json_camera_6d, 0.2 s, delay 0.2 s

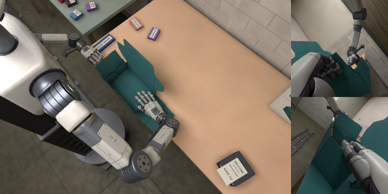R 6 65 1191, -23 -3 97, -58 -80 -16, 28, tips 52 105 74, 27 143 96, 4 153 102, -17 144 97, -40 123 84. L -268 -172 1235, 60 72 35, -40 -11 91, 55, tips 15 -12 124, 21 -82 125, 3 -82 126, -12 -83 121, -27 -84 109. Camera 1933, -7 -38 -92
{"right": {"position": [0.006, 0.065, 1.191], "rotation": [-0.784, 0.599, -0.161, -0.578, -0.800, -0.162], "gripper": 0.028, "thumb": [0.052, 0.105, 0.074], "index": [0.027, 0.143, 0.096], "middle": [0.004, 0.153, 0.102], "ring": [-0.017, 0.144, 0.097], "little": [-0.040, 0.123, 0.084]}, "left": {"position": [-0.268, -0.172, 1.235], "rotation": [-0.690, 0.689, -0.222, -0.402, -0.109, 0.909], "gripper": 0.055, "thumb": [0.015, -0.012, 0.124], "index": [0.021, -0.082, 0.125], "middle": [0.003, -0.082, 0.126], "ring": [-0.012, -0.083, 0.121], "little": [-0.027, -0.084, 0.109]}}

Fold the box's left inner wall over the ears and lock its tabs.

{"right": {"position": [0.008, 0.068, 1.199], "rotation": [-0.785, 0.600, -0.154, -0.581, -0.799, -0.154], "gripper": 0.029, "thumb": [0.048, 0.104, 0.077], "index": [0.027, 0.143, 0.097], "middle": [0.005, 0.154, 0.102], "ring": [-0.017, 0.145, 0.098], "little": [-0.039, 0.121, 0.087]}, "left": {"position": [-0.244, -0.154, 1.224], "rotation": [-0.736, 0.647, -0.201, -0.371, -0.137, 0.919], "gripper": 0.055, "thumb": [0.015, -0.011, 0.124], "index": [0.021, -0.081, 0.125], "middle": [0.004, -0.083, 0.125], "ring": [-0.012, -0.082, 0.121], "little": [-0.027, -0.085, 0.109]}}
